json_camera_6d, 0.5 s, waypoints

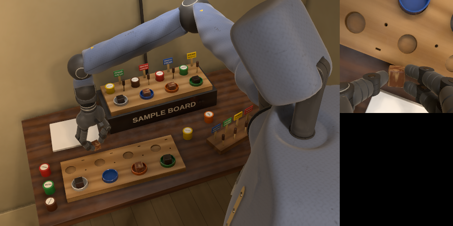R -294 113 1716, 2 74 67, -81 41 -43, 25, tips 0 -25 178, 15 23 179, -15 23 179. Base. Camera 1298, -4 -75 -66
{"arm": {"position": [-0.294, 0.113, 1.716], "rotation": [0.590, 0.533, -0.607, -0.807, 0.410, -0.425], "gripper": 0.025, "thumb": [0.000, -0.025, 0.178], "index": [0.015, 0.023, 0.179], "middle": [-0.015, 0.023, 0.179]}, "base": [0.000, 0.000, 0.000]}

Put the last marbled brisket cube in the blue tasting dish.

{"arm": {"position": [-0.244, 0.174, 1.637], "rotation": [0.393, 0.606, -0.692, -0.919, 0.285, -0.273], "gripper": 0.011, "thumb": [0.000, -0.021, 0.177], "index": [0.015, 0.020, 0.178], "middle": [-0.015, 0.020, 0.178]}, "base": [0.000, 0.000, 0.000]}
